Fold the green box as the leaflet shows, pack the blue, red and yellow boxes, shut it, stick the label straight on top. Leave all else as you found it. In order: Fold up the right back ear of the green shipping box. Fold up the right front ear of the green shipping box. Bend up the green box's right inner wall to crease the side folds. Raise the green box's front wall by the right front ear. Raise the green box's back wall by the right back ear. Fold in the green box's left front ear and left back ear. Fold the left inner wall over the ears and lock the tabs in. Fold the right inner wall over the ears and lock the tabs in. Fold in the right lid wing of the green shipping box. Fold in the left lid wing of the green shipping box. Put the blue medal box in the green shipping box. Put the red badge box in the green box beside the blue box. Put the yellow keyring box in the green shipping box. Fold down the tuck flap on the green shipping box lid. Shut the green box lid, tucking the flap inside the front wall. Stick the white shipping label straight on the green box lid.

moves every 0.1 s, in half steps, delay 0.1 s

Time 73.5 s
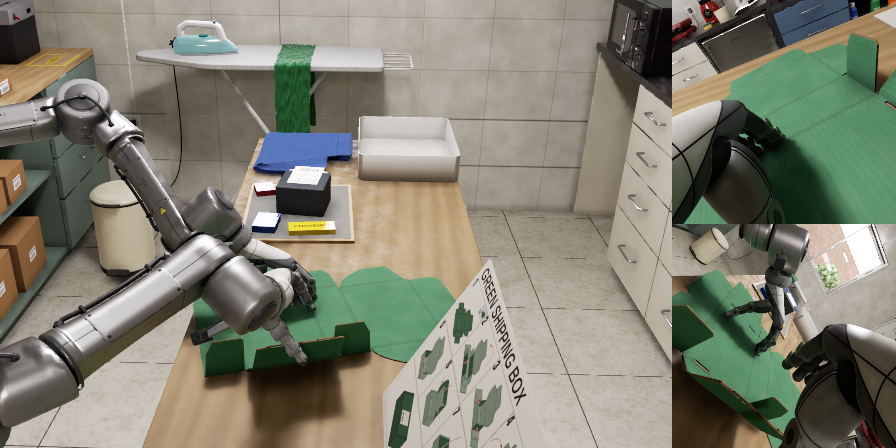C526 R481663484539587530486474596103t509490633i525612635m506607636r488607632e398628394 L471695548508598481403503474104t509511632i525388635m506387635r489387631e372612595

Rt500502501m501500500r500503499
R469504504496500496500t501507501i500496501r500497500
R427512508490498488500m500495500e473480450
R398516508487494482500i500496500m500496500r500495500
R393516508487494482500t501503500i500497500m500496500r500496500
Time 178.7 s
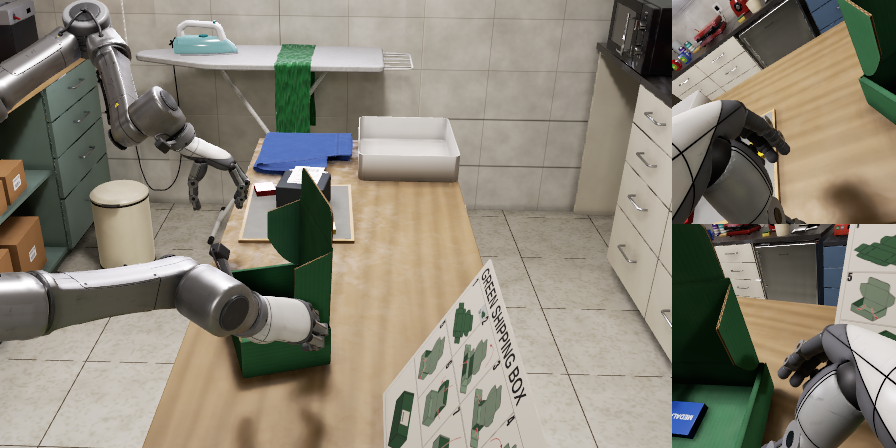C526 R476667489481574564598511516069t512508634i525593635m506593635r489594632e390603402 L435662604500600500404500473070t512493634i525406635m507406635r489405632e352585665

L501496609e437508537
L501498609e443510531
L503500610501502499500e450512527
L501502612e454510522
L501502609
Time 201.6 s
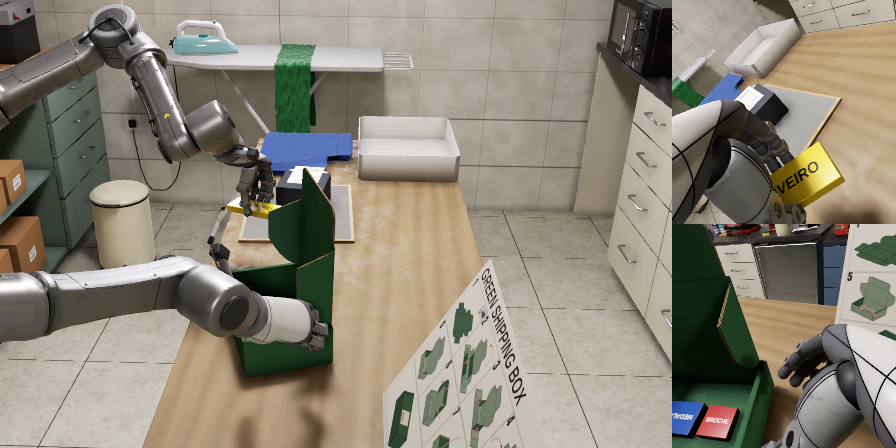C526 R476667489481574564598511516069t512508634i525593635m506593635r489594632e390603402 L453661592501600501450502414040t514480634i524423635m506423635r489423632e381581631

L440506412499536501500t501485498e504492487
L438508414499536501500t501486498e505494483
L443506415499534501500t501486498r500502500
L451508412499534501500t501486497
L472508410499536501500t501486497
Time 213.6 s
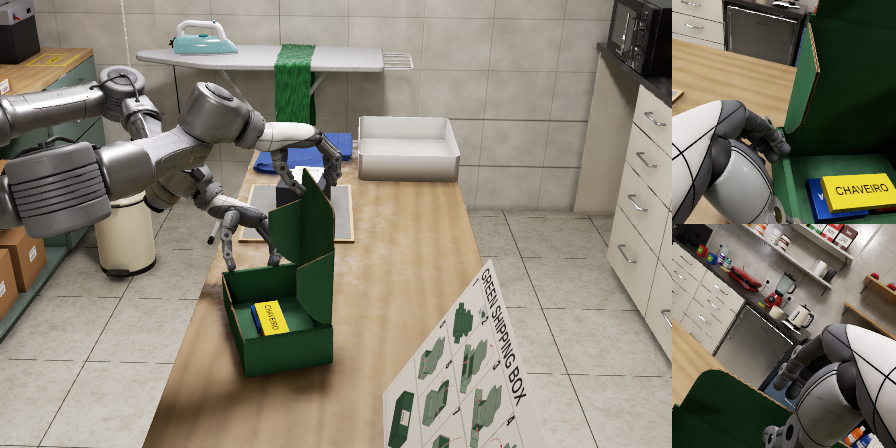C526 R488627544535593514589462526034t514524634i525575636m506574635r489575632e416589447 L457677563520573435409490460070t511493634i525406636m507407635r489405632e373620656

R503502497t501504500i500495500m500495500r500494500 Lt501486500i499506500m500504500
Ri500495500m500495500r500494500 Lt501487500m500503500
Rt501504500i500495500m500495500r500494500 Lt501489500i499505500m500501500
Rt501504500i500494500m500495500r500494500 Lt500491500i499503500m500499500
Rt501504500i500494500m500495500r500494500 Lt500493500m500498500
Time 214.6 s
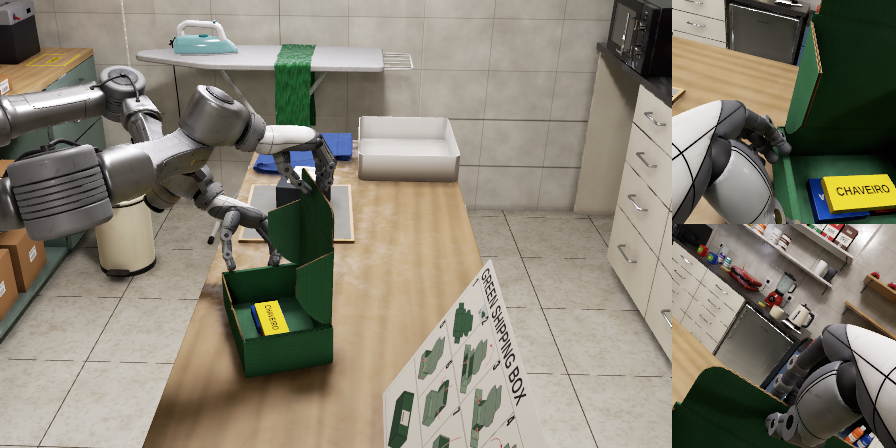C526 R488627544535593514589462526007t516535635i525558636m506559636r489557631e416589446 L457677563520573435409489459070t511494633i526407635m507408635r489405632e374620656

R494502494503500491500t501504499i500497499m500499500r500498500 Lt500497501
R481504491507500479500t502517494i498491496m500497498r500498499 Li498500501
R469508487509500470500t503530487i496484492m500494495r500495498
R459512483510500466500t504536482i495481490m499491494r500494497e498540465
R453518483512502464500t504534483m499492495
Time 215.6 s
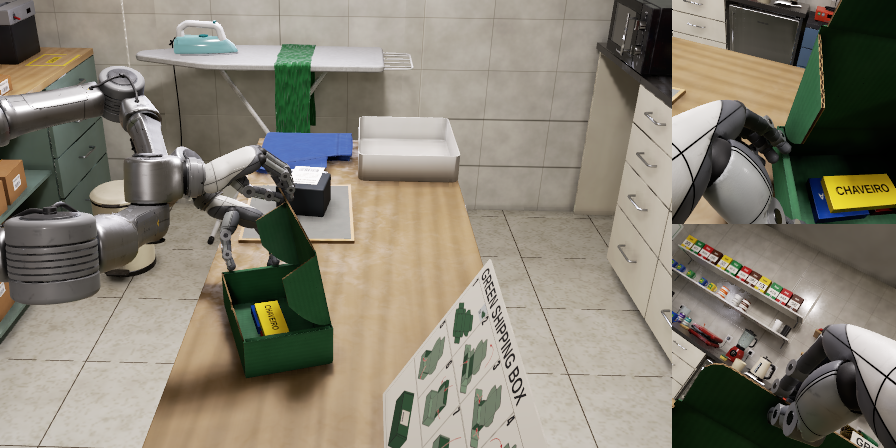C526 R472631539573563525561423516000t517542633i526554636m506556635r489557632e416609435 L457677563520573435409489459069t512492633i526406636m507407635r489405632e374620655

R484558493508500474500t504533484e507564501 Lt500497501m500499500
R493558496508500474500t504533483e509564505 L501536493t500498500i499501500
R506548500509502476500t504534483
R518540504509502479500t504535483i495482491m499492497r500497499
R520528505504500487500t504535483
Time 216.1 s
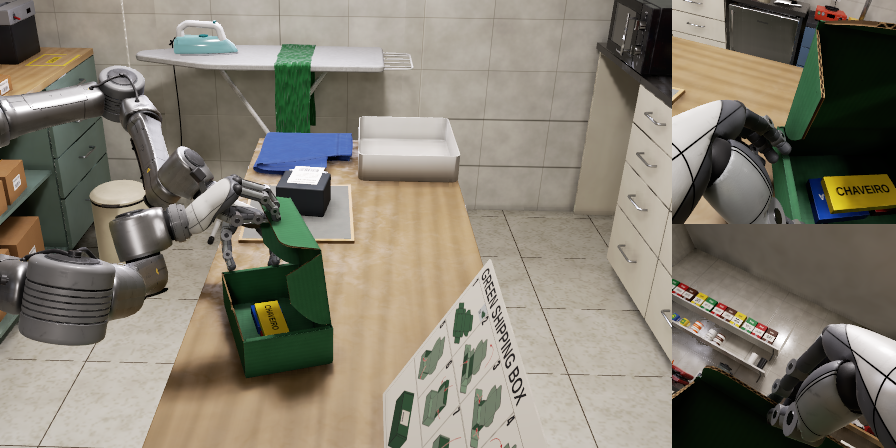C526 R470640538587541528540409509000t517540634i525553635m506555634r488555631e418624437 L457677563520573435409489459070t511493633i526407635m507407635r489405632e374620655

R514518502501500496500t505535482
Rt505535482m500492496
Rt504535482
Rt503527488i498491496m500499500r500499500
Rt498486500i500499500m499500500r500499500
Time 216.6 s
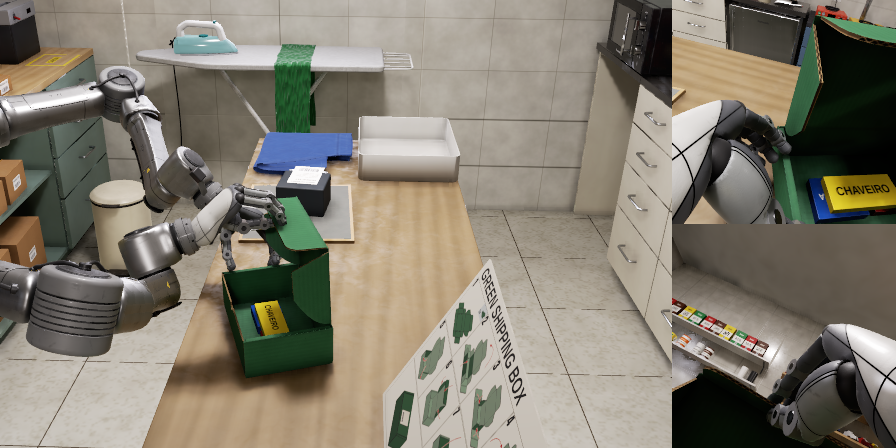C526 R471641539589536529535407507000t517540634i524554635m506555634r488555631e418625438 L457677563520573435409489459070t511493633i526407635m507407635r489405632e374620655

Rt496476502i500499500r500499500
Rt495471502m500499500
Rt495471499
R504506498499500501500t497481498r500500499
Rt499490498
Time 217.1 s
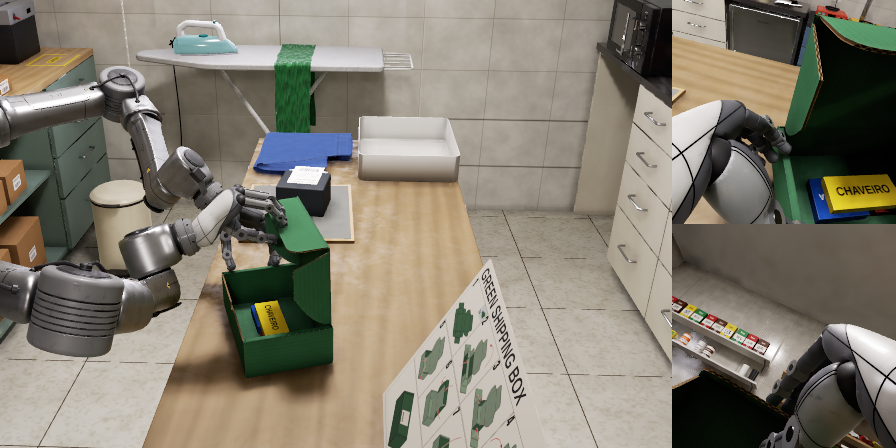C526 R471642539588537529536407508033t511505634i525555636m506556635r488555632e418626438 L457677563520573435409489459070t511494633i526407635m507407635r489405632e374620655

Rt500497500
Rt500501500
Ri499498499
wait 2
R503512508496500513500
R505520518492500523500
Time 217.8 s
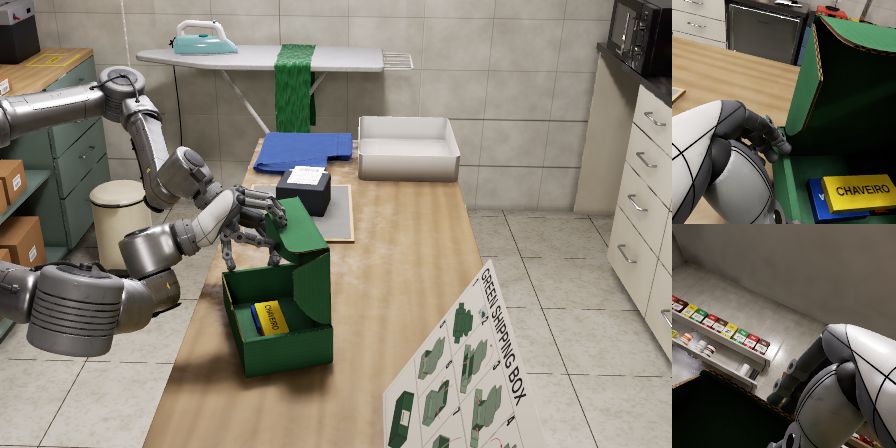C526 R471643540587540528539408509035t511504634i524555636m506556635r488555631e418625438 L457677563520573435409489459070t511494633i526407635m507407635r489405632e374620655

R512526520491498530500e507480513
R523532514489498531500e504478507
R533532509491500530500i501500500e502482507
R536528509494500524500e504484510
R524518506495500514500e503494508
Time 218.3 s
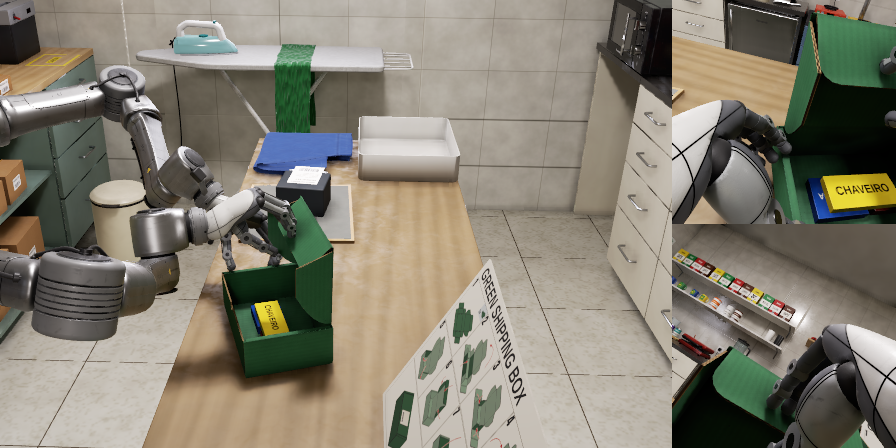C526 R476650543574562525560422515035t511504634i525554635m506556635r488555631e419620441 L457677563520573435409489460070t511493633i527407635m507407635r489405632e374620655

R506504500e501498499
R483484492499500504500i499499500e497486489
R469462487497500509500e493464485
R473442488495500517500e490438482
R487428493494498524500e487426488
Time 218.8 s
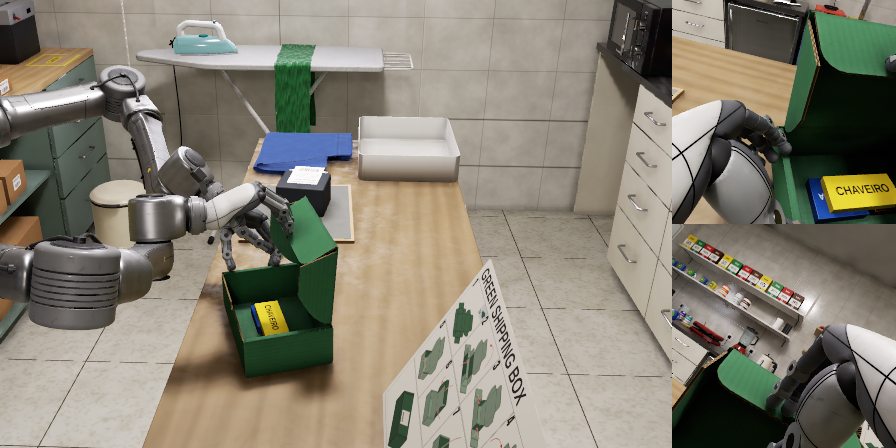C526 R472644542568569523567428518034t511504634i524553635m506555634r488555631e418613438 L457677563520573435409489460070t511494633i527407635m507407635r489405632e374620655

R507430501491498527500e487420496
R521440507492500526500e490428507
R520464505496500516500
Rt500499500
R503500497
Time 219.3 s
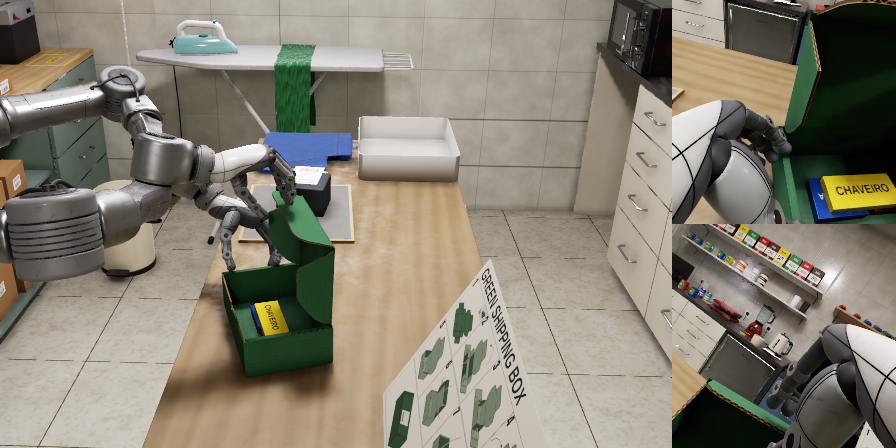C526 R474632543555581520578441522034t511504634i524553635m506555634r488555631e415599438 L457677563520573435409489460070t511494633i527407635m507407635r489405632e374620655

R500502497500500500500
R501502499
R501498499t504523500i501511501m500515501r500514501
R501476499t503519500i501523501m501521501r501519501
R504456498499500501500t502512500i500525501m501525501r501523501
R516458501496500510500t500497499i500520499r500521500
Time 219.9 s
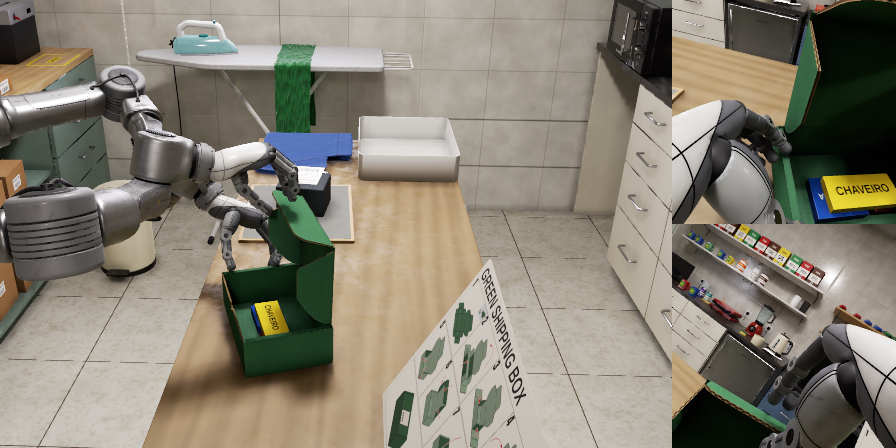C526 R474629542555581520578441522033t514520634i525568636m506571635r489570632e415597438 L457677563520573435409489460071t511494633i527407635m507407635r489405632e374620655

R527472504495500520500t499493500i500515499m500513500r500515500
R536492506494500527500t499495500
R540508507494498530500e501470528
R541514506491498530500
R540518505492500528500
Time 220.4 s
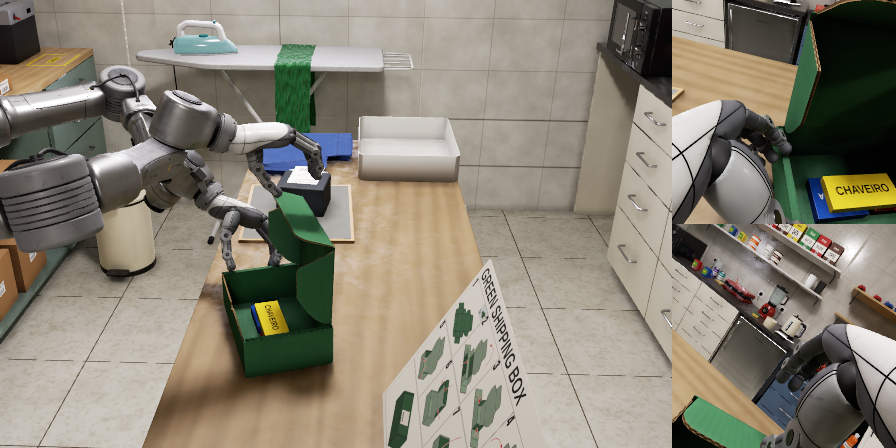C526 R481626544537592516588460525057t513514634i525587635m507587635r489588632e414588444 L457677563520573435409489460070t511494633i527407635m507407635r489405632e374620655

R530532503494500524500
R518542501495500517500
R494540494496500513500
R471532487496500513500
R456532483496500516500
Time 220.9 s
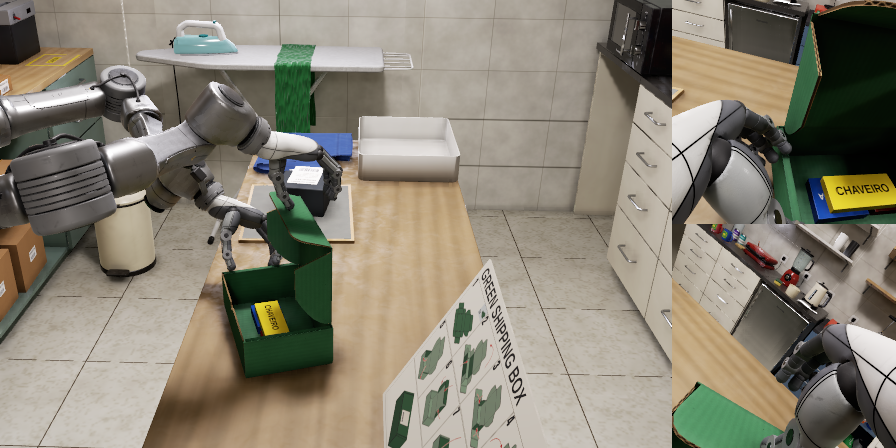C526 R483634544519598511594479527057t513514634i525587635m507587635r489588632e416589447 L457677563520573435409489460071t511494633i527407635m507407635r489405632e374620655

R450538483495500517500e494496486
R449544481496498516500e494498486
R450548483495498514500t500498500
R456552483496500513500
R461556485497500511500
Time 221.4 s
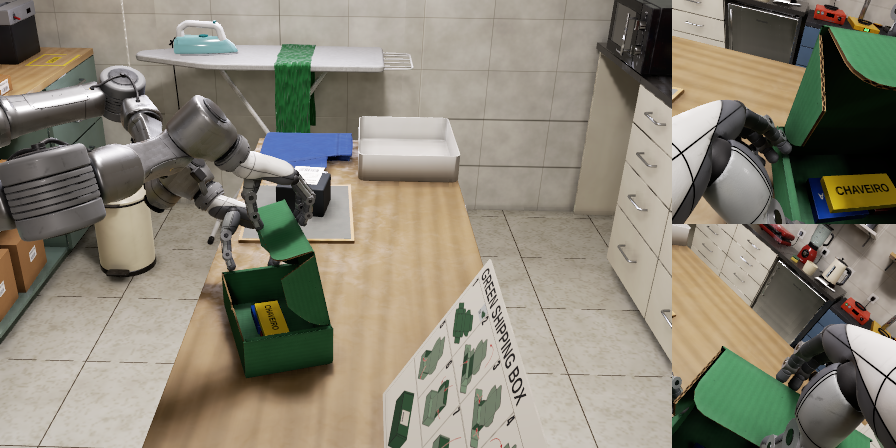C526 R469645540506600507596492529058t513514634i525588635m507588635r489588632e414589443 L457677563520573435409489460070t511493633i527407635m507407635r489405632e374620655

R470560488
R479560491499500501500
R487558493503500489500t500502500r500499500
R493552496508500477500t501509500i500496500m500498500r500496500
R494550494509502473500t501510500r500495500e507554481
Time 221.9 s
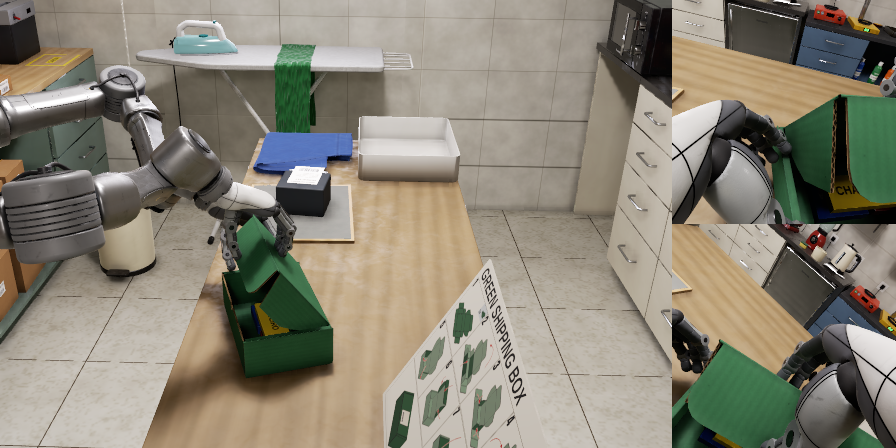C526 R463658538509599508595489528061t512511634i525588635m507588635r489588632e416599439 L457677563520573435409489460070t511493633i527407635m507407635r489405632e374620655

R494546494509502473500t501509500r500499499e507556487
R491542495509502473500t500507499m500498500r500498499e505558489
R491538495509500473500t500506499m500499500r500499500
R493534496509500476500t500507499r500499500
R494534494507502479500t500506500
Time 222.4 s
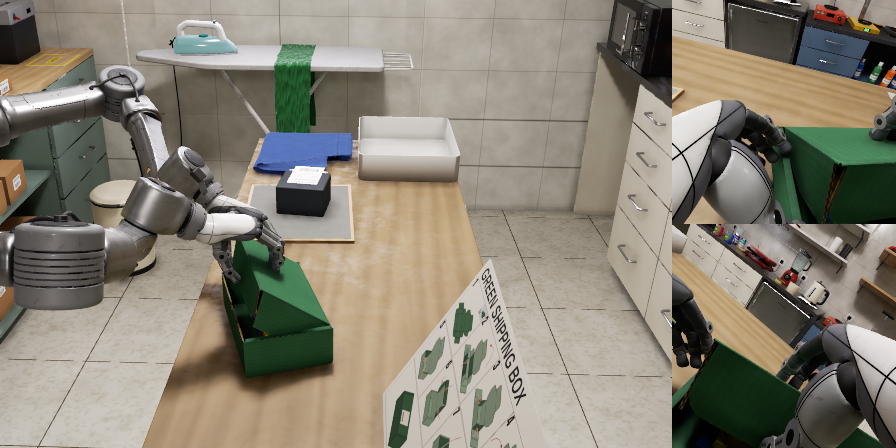C526 R460667537534593515589463526057t512513634i525586635m507587635r489585631e416613435 L457677563520573435409489460070t512493633i527406635m507407635r489405632e374620655

R493530496507502479500t500504500i499500500
R493524496507502479500t500503500m500501500
R493520496508500480500t500503500i500501500r500500501
R491516495508500483500t500502500e500532500
R487504496500500500500t499501500m500499500
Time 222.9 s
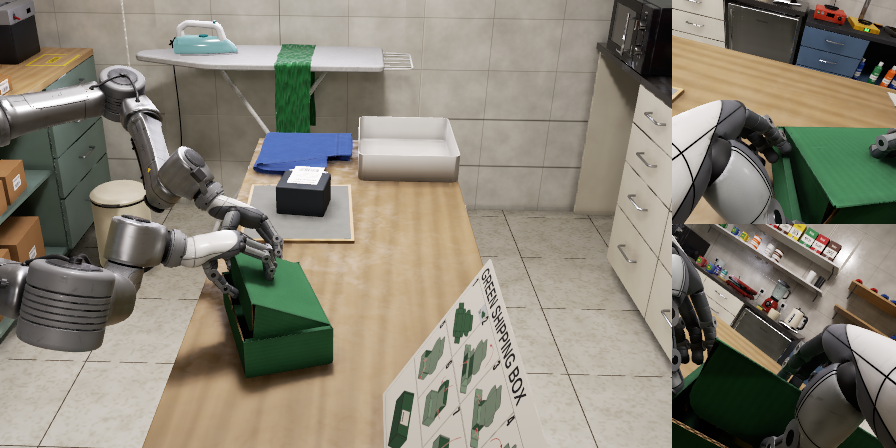C526 R458672536551584520581445522058t513514634i525588635m507589635r489587632e416624434 L457677563520573435409489460070t511494633i527407635m507407635r489405632e374620655

R482492499493500519500t499500500r500499499
R477484501492500528500t499499500r500499499
R476484499489498531500t499501500i500497500
R473492496489498531500t500499500i500499500r500501500
R473504494489498531500t500499500e497456500
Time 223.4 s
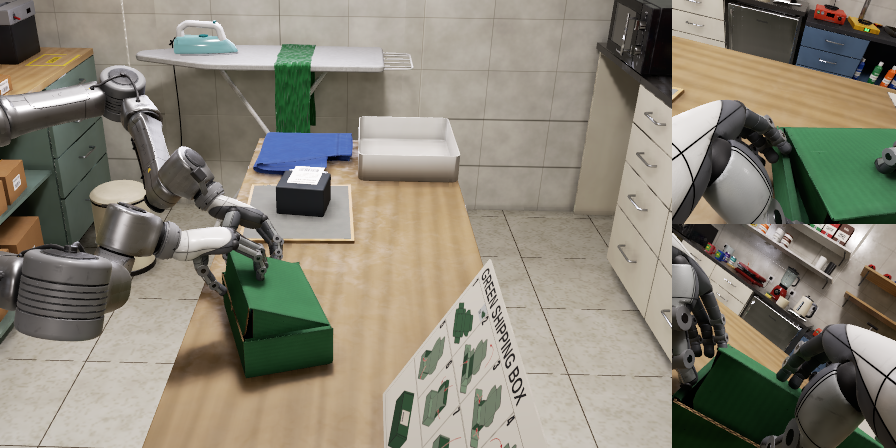C526 R452670536535593515589462525059t513514634i525589635m507591636r489588631e416614434 L457677563519573435409489460071t511494633i527407635m507407635r489405632e374620655

R480516492491498530500t500499500i500499500m500496500e497466503
R487524493492498526500m499494500e499482504
R493528496495500520500i500498500m499492499e502496504
R497528497496500513500i500499500m499491499e503504506
R500522497m500494499e503508503
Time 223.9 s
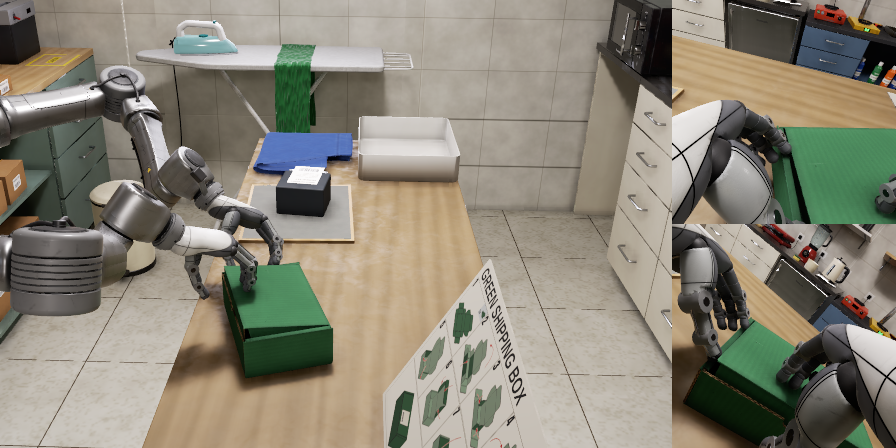C526 R447675534514599509595484528058t512513634i525587635m506588635r489588631e416609435 L457677563519573435409489460070t511494633i527407635m507407635r489405632e374620655

R500520497
R501514499
R501510499m500498500
hold
Rm500500501
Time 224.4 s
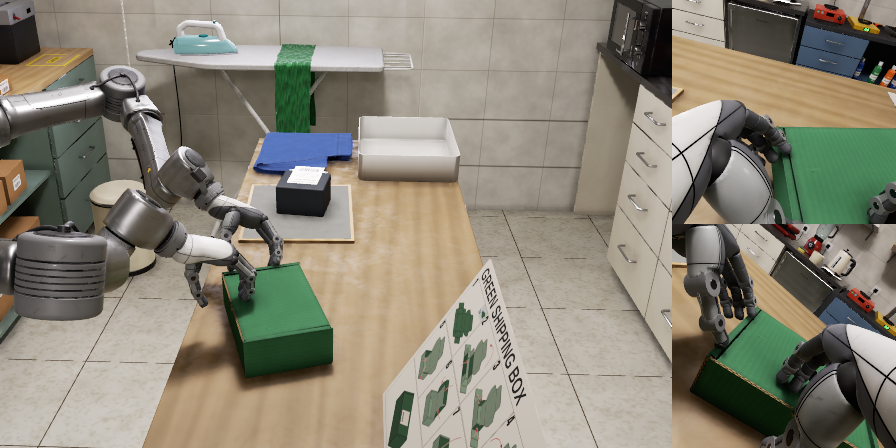C526 R446678534512599509595486528056t512513634i525587635m506584635r489588631e416611435 L457677563519573435409488460070t511493633i527407635m507407635r489405632e374620655

Rm500501500
hold
Rm500502500
R503502500m500503501
hold
Rm501503501
R501494499m501503501 L500526494
R501480499m501503501 L498512493
R506458494501500501500m500501500 L496488493
R511434486504500501500 L493456493e501464496
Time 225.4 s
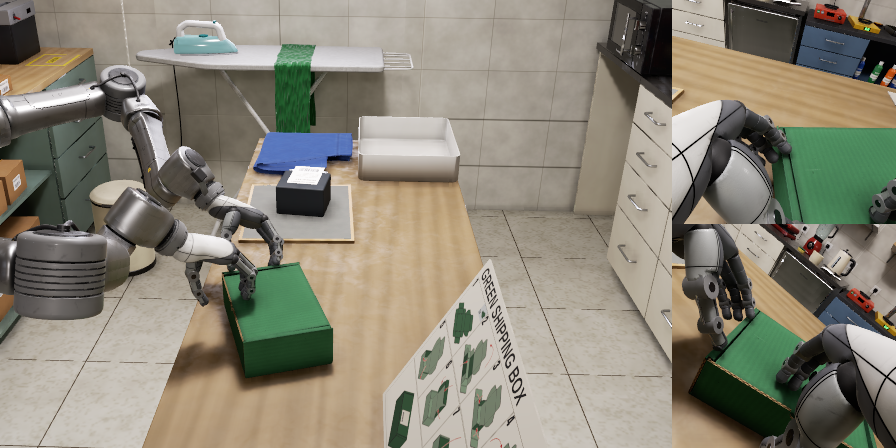C526 R447676534512599509595486528058t512513634i525587635m507588636r489588631e415608434 L457677563519574436409489460070t512493633i526407635m507407635r489405632e374619655

R520432467511500503500m499499499 L479428491t500500501i499499500
R535452443521500504500 L459424488t500501500
R552476425527500504500e444504411 L446434487
R562484421528502505500e443508418 L446440487
R563486422528502505500e444508428 L457456490
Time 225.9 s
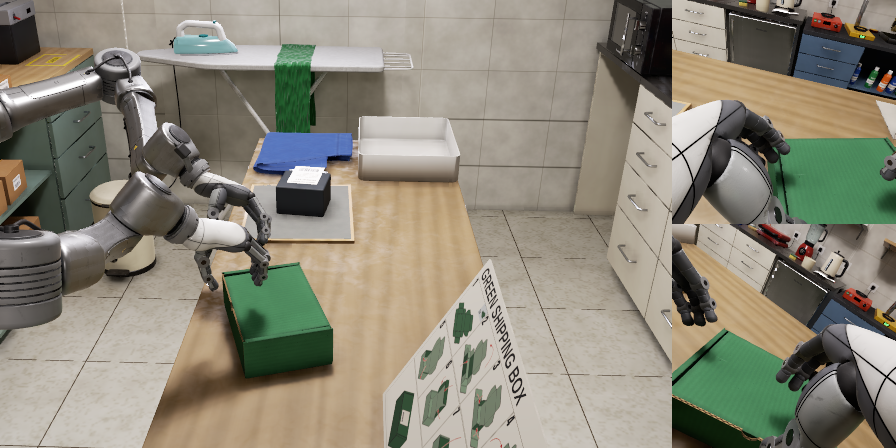C526 R456663521509597524595485525057t512513634i525587635m506587635r489588631e403604415 L449661560520574436409490459069t512492634i525406635m507407635r489405632e370606658

R562486423528502505500e449506440 L477478498
R559488424528502505500e455506452
R559486424530502503500e459506459
R559486424530502503500
R558486425528502505500 L497500500
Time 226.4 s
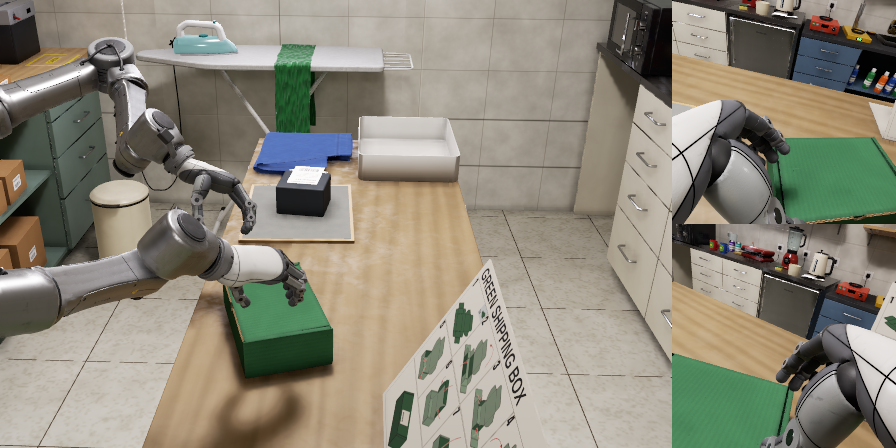C526 R473659502505587549597483520057t512513634i525587635m506587635r489588631e390605402 L445656559520574436409490460069t512492634i525406635m507407635r489405632e369604658

R544490442521502504500
R521492473
R504496496503500500500
hold
hold
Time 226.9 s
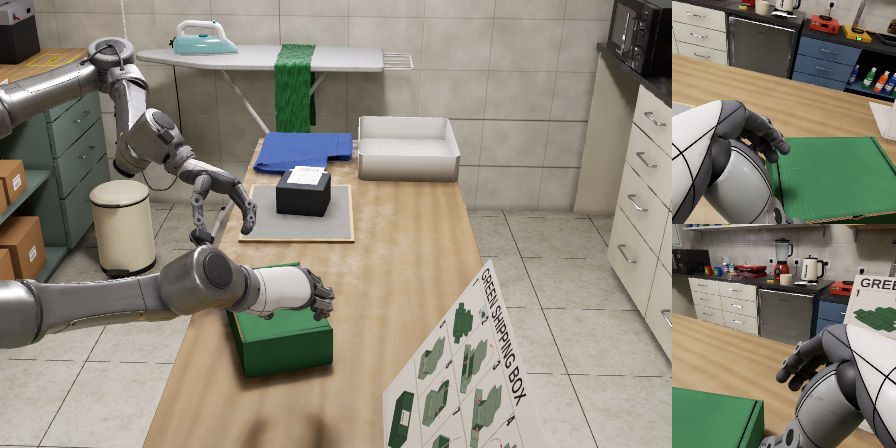C526 R480657492503580560597483517057t512513634i525587635m506587635r489588631e388603401 L445656559520574436409490460069t512492634i525406635m507407635r489405632e369604658

hold
hold
R494498503
R493498504
R493498504
hold
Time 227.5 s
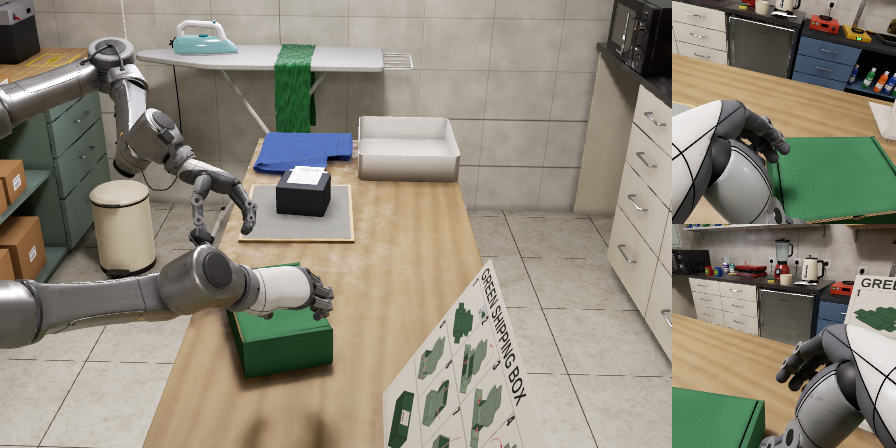C526 R480657493503580560597483517057t512513634i525587635m506587635r489588631e388603400 L445656559520574436409490460069t512492634i525406635m507407635r489405632e369604658

hold
R496498502
hold
B501502498
R497498503 B503508493
B506518484
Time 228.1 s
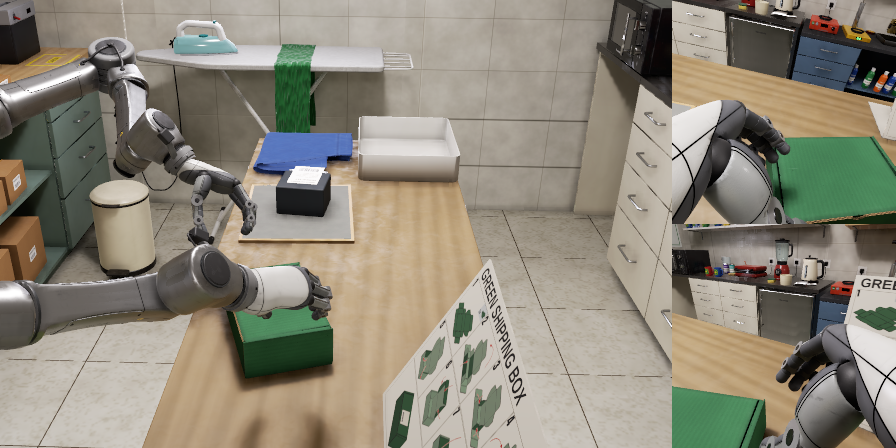C526 R480657492504580560597483516057t512513634i525587635m506587635r489588631e387603401 L445656559519575436409490461069t512492634i525406635m507407635r489405632e370604659

B510529475
B514538467
B518546460
B521552454
B523557449
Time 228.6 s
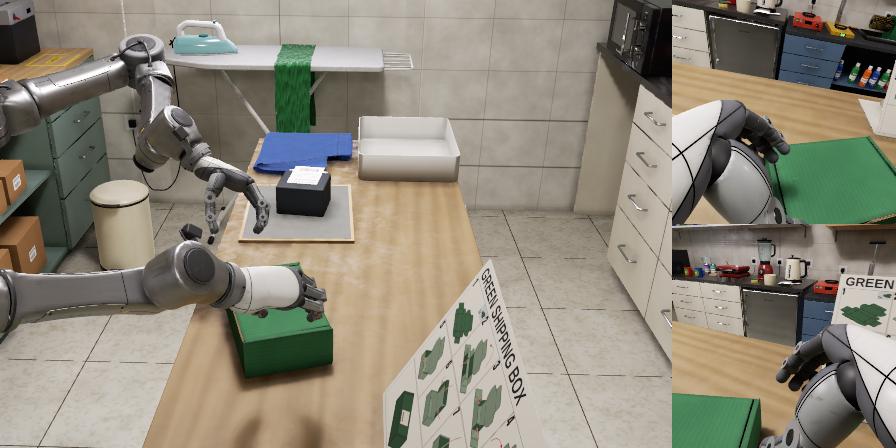C526 R478657491511580559598483504057t512513634i525587635m506587635r489588631e375603412 L452656562511574434404490472069t512492634i525406635m507407635r489405632e390604670

B524561446
B525563444
B526563444
B525562445
B524559448
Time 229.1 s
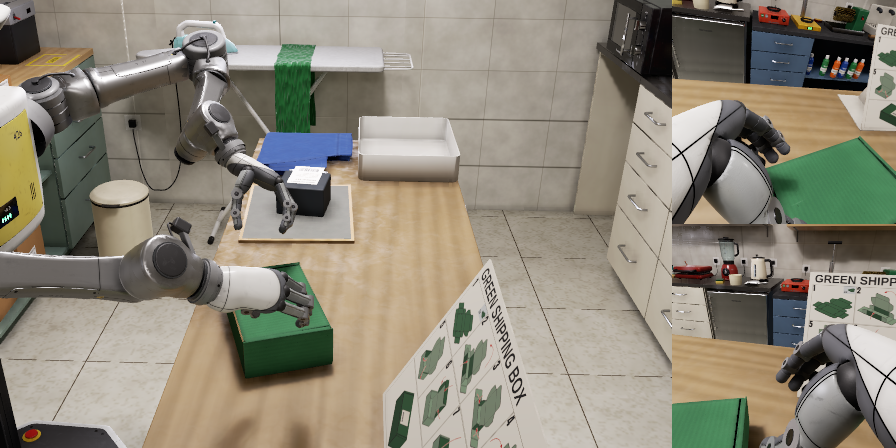C526 R475657490523580555597483484057t512513634i525587635m506587635r489588631e357603433 L464656564497574433401490493069t512492634i525406635m507407635r489405632e425604682

B522554452
B519548458
B515540464
B512532472
B508522481
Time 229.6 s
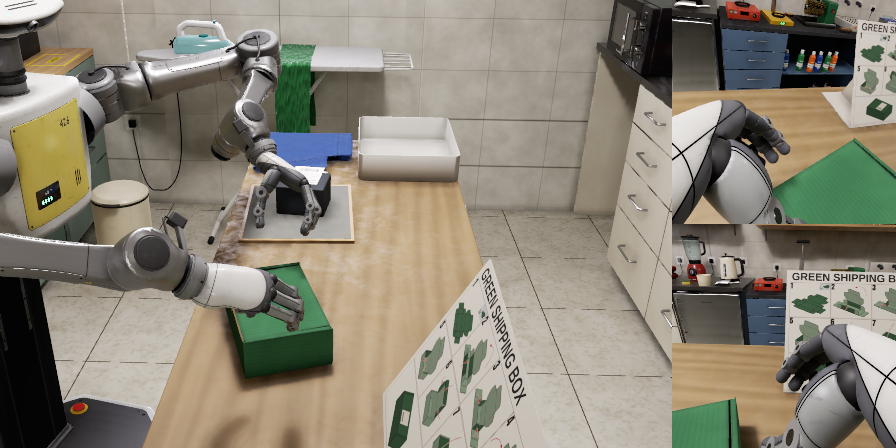C526 R472657489531580551594483470057t512513634i525587635m506587635r489588631e348603450 L473657564487574434401490507069t512492634i525406635m507407635r489405632e452604687

B504512489
hold
hold
hold
hold
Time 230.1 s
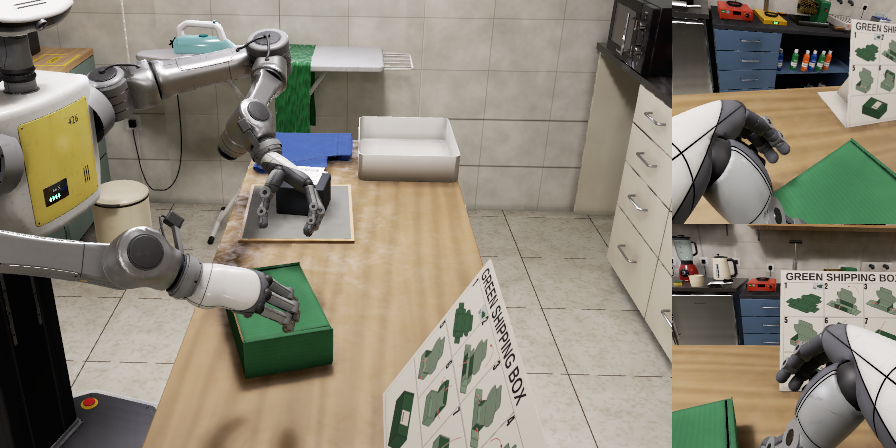C526 R471657488532580551593483468057t512513634i525587635m506587635r489588631e346603452 L473656563486575435401490509069t512492634i525406635m507407635r489405632e455604687

hold
hold
hold
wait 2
L500498503
L502496504500504497500
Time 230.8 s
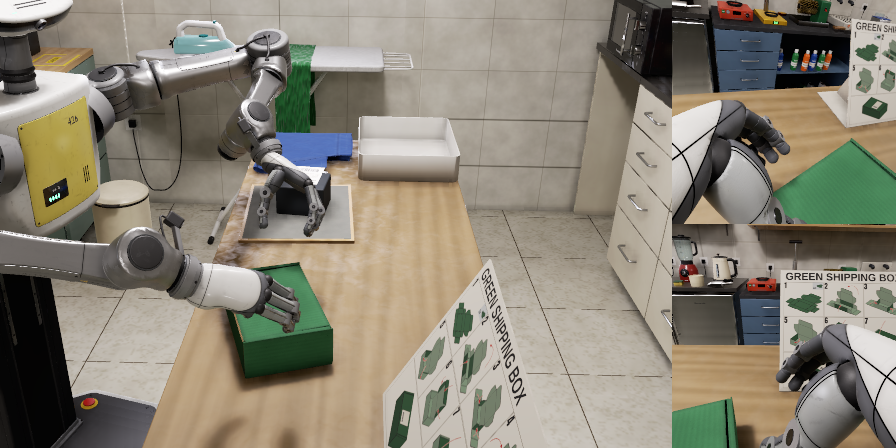C526 R472657488532580551593483468057t512513634i525587635m506587635r489588631e347603452 L474657563486575435401490509069t512492634i525406635m507407635r489405632e455604687

L506494506501510493500
L509494508501514487500
L512492511502518483500e496514516
L517490514504522479500e495514520
L522488518504528473500e492514526
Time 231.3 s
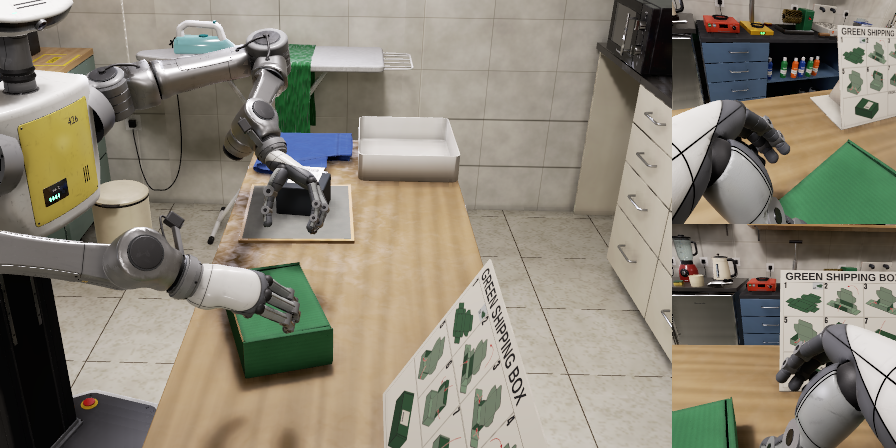C526 R472657488532580551593483468057t512513634i525587635m506587635r489588631e347603452 L476655564487577438402500521069t512492634i525406635m507407635r489405632e454605690

L523486522506530467500e491516530
L526486528506534462500e488518533
L532486533509536456500e487518534
L535486539511538450500e484516540
L538488547513540443500e481518540
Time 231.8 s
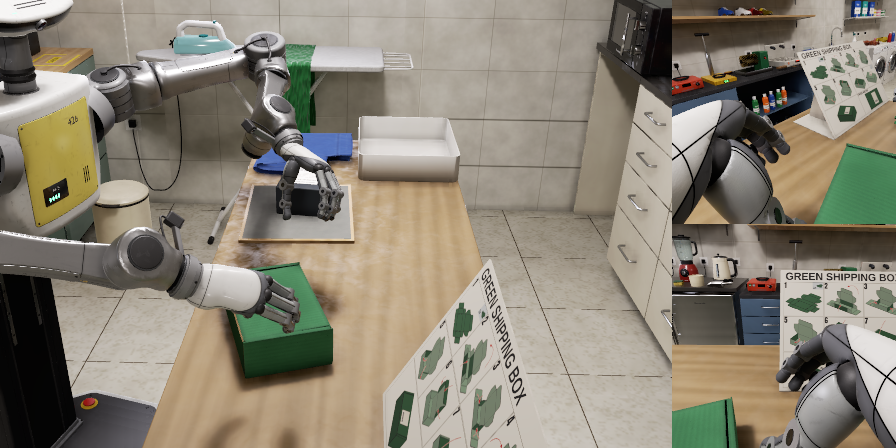C526 R472657488532580551593483468057t512513634i525587635m506587635r489588631e347603452 L485652571497584446418529550069t512492634i525406635m507407635r489405632e451609700

L540488554515540437500e478520543
L541488561518542432500e476514543
L543490568522542427500e473516546
L543492574525542422500
L542492578526542417500
